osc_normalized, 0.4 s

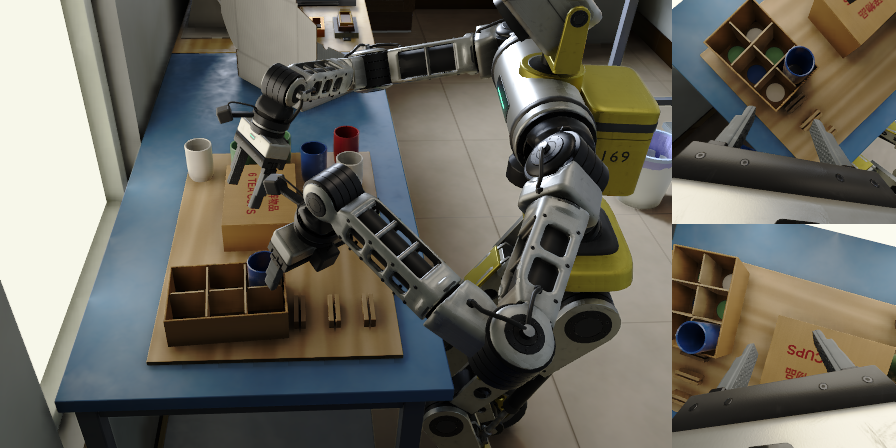R 556 32 132, 35 23 -91, 59 -81 2, 77. L 434 278 161, 28 -30 -91, -75 -67 -1, 77. Base. Camera 335 1071 860, 4 -79 -61, -100 -6 1

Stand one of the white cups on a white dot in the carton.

[0.195, -0.543, 0.022, 0.026, -0.038, -0.272, -0.41, -0.081, -0.569, -0.055, 0.004, 0.014, -0.210, -0.40, 0.000, 0.000, 0.000]
